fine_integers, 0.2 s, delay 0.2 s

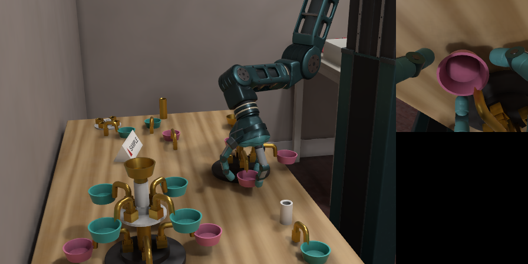R 467 170 48, -1 -2 -100, 2 -100 2, 72, tips 0 -43 152, 38 22 152, -39 23 152. Base. Camera 1114 1187 598, -42 -84 -34, -89 45 -2
46710,16975,4776,31213,252,-156,7175,0,-4337,15182,3772,2178,15198,-3949,2280,15198,0,0,0

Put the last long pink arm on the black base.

46858,16701,7643,31255,-292,-274,7195,0,-4403,15282,3812,2239,15198,-3904,2252,15201,8,0,4
